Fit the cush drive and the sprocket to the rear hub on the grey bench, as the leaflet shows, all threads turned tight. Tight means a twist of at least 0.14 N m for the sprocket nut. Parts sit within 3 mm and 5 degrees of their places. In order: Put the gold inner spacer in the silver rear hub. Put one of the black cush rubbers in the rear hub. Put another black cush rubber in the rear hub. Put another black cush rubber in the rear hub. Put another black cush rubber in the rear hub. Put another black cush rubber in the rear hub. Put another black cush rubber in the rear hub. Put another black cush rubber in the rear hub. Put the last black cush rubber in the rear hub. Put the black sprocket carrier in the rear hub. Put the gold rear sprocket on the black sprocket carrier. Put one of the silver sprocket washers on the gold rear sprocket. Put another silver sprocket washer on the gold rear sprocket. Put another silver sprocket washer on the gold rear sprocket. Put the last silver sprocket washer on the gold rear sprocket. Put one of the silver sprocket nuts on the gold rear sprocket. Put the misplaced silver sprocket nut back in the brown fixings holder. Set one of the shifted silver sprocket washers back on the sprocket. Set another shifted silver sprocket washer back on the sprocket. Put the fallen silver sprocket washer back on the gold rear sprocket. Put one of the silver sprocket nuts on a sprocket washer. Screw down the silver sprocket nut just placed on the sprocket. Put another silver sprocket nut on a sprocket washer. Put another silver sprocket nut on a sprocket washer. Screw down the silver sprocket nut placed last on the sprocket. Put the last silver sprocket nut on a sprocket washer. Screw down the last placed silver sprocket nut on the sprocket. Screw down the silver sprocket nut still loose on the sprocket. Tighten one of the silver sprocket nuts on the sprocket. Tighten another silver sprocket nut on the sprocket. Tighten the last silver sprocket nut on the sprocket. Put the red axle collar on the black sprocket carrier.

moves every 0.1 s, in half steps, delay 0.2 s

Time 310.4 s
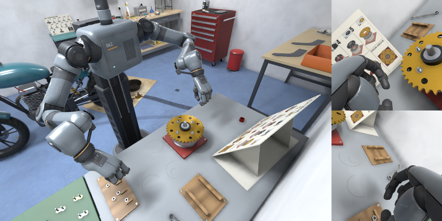C541 R442639313500600501593501462008t518529608i525563609m506544575r487541567e356614379 L537627413502600498456502590008t517471608i525437609m506456575r487460567e523582529

R473584470498528501500 L549494592502514501500
R480580480498520501500 L550492594502514501500
R491562490 L550492594501512502500
R498540499 L550494594501512502500
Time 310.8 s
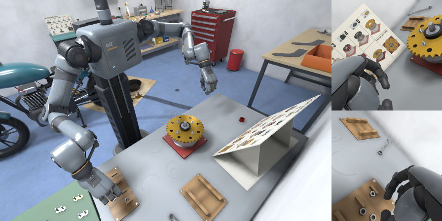C541 R435655306500600501582501443008t518529608i525563609m506544575r487541567e356617384 L546625431501600499464502593008t517471608i525437609m506456575r487460567e519572543

R500516500 L550494594502514501500
R500504500 L546494589502514501500
L542494580502512499500
L530496560502508499500
